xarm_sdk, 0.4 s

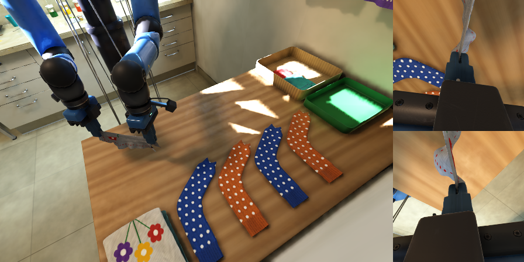R 450 -160 135, 8 -6 -100, 80 -60 10, 2. L 572 1 135, 7 -6 -100, -80 60 -9, 2. Base. Camera 977 17 601, -60 21 -77, 43 90 -8
right.set_servo_cartesian([450.4, -160.1, 134.8, 174.5, 0.1, 53.2])
right.set_gripper_position(16)
left.set_servo_cartesian([572.4, 1.3, 134.8, -174.7, 0.0, -126.7])
left.set_gripper_position(17)
base.move(0.0, 0.0, 0.0)

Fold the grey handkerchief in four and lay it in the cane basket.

right.set_servo_cartesian([449.7, -162.3, 132.1, 172.3, 0.2, 44.7])
right.set_gripper_position(0)
left.set_servo_cartesian([593.2, -19.5, 132.4, -172.2, 0.0, -135.2])
left.set_gripper_position(2)
base.move(0.0, 0.1, 0.0)
